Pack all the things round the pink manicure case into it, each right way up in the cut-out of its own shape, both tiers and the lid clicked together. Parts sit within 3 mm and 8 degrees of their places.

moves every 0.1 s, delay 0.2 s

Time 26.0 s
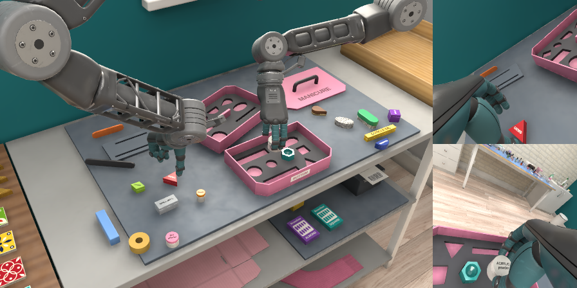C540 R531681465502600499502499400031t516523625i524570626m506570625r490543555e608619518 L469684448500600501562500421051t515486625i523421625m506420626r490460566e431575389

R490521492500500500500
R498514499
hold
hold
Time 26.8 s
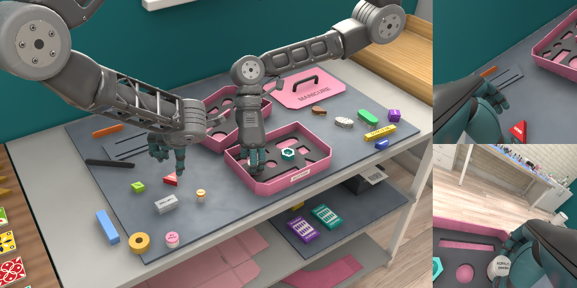C540 R520691456502600499502499400031t515523624i524570626m506570625r490543555e596622510 L470684448500600501562500421051t515486625i523421625m506420626r490460566e431575389

R500502499 L503527498
R500504499 L500524499
R499505500 L499515500
R500507500
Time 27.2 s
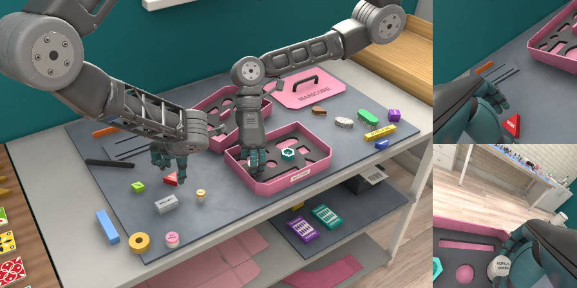C540 R520691456502600499502499400031t515523624i524570626m506570625r490543555e596622510 L470692447500600500562500421051t515486625i523421625m506420626r490460566e435579389

hold
hold
hold
hold
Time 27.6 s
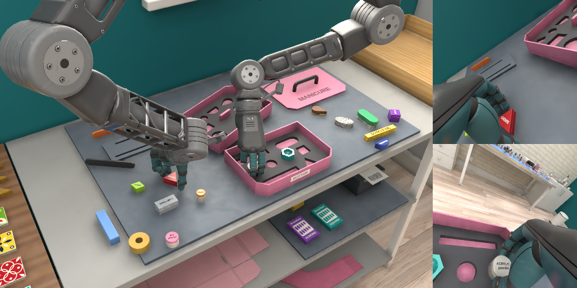C540 R520693456502600499502499400031t515523624i524569625m506569625r490543555e595622510 L470695447500600500562500421051t515486625i523421625m506420626r490460566e437582389

Rt501509499i499496499m500496499 Lt500493500i500506500m500507500
Rt500503500i500499500m500499500 Lt500487500i500512500m500513500
Rt500499500i500501500m500501500 Li500512500
Rt500497500i500503500m500503500 Lt500495499i500502500m500502499r500500499
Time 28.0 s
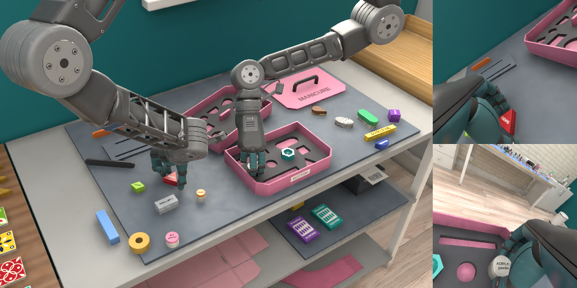C540 R520693456502600499502499400032t515523624i524569625m506569625r490543555e595622510 L470695447500600500562500421044t515483625i523424626m506424626r490460566e437581389

Rt500496500i500505500m500505500 Lt500495499i500500499m500501499r500500497
Rm500504500 Lt500493498i500502499m500503498
Ri500502500 Lt500495499i500504499r500500497
Rm500502500 Lr500499498
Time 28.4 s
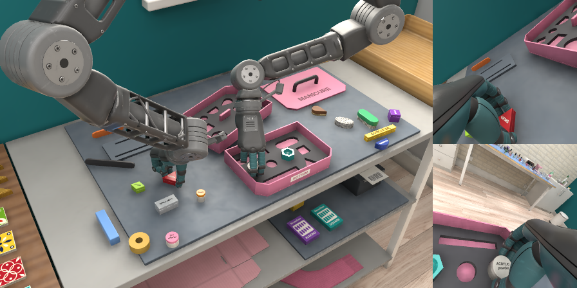C540 R520693456502600499502499400039t515519625i524574626m506573626r490543555e595622510 L470695447500600500562500421032t515476624i524429625m506429625r490460564e437581389

Lr500499498
R499499500m500502500 Lm500504500
R499497500 L500499500
R499492500 L500496500
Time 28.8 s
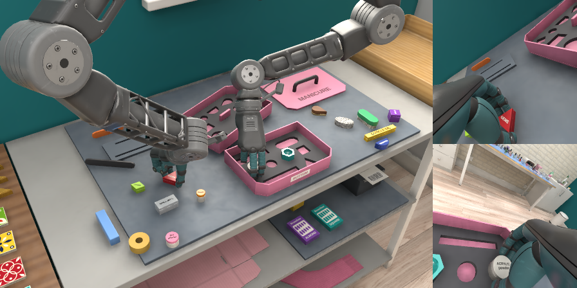C540 R520693456502600499502499400041t515518625i524575626m506574625r490543555e595622510 L470695447500600500562500421031t515476624i524430625m507430625r490459561e437581389

R500488500 L500492500
R500487500m499501500 L500491499
R500488500t500501500i500501500r500498504 L500491500
R500492500m500499500r500497506 L500494500t501494499
